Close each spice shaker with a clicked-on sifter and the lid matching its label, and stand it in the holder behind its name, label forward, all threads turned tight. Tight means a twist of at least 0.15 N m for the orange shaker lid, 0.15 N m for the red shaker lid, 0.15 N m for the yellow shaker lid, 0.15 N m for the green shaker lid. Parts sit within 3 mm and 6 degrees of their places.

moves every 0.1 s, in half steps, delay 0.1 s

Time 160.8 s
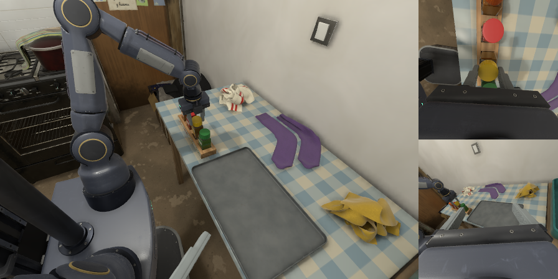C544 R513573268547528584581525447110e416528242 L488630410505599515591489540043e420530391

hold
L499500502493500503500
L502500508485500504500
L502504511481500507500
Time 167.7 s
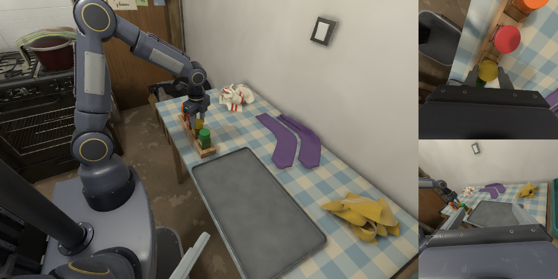C544 R512573267547528584581525447110e416528242 L489635413500600500574500568043e426533395

L498512499500608500500
L498512499502598501500
L498512499502584501500
L498512499500570500500
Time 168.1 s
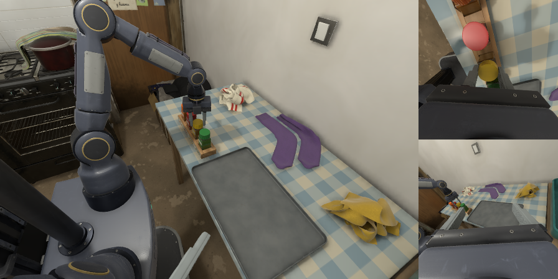C544 R512573267547528584581525447110e416528242 L489635413501600500600499500043e425534397

L498512499500552500500
L498512499502530501500
hold
hold
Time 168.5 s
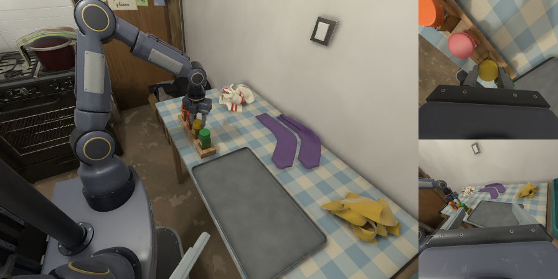C544 R512573267547528584581525447110e416528242 L489635413500600500593500464043e425535399

L498506499500504500510
L498502499500504500514
L498500499
hold
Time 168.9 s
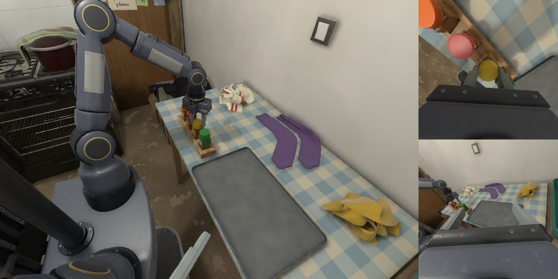C544 R513573268547528584581525447110e416528242 L489635413500600500593500462046e424535399

hold
L498496499
L495486497
L488472492
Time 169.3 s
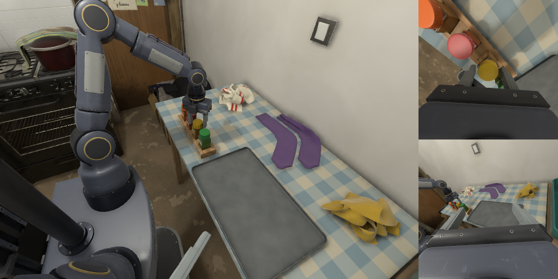C544 R513573268547528584581525447110e416528242 L489635413500600500592500462057e424535398

L478446486
L473424479500500500520
L473420479
L478434483
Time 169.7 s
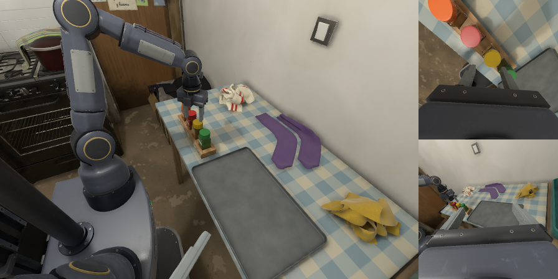C544 R513573268547528584581525447110e416528242 L485623410501600500592500461057e417531393

L486456488
L493476493
L497492498
hold
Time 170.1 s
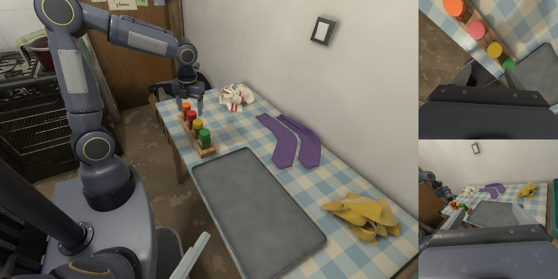C544 R513573268547528584581525447110e416528242 L482615408500600500592500461077e411528389

hold
hold
hold
hold
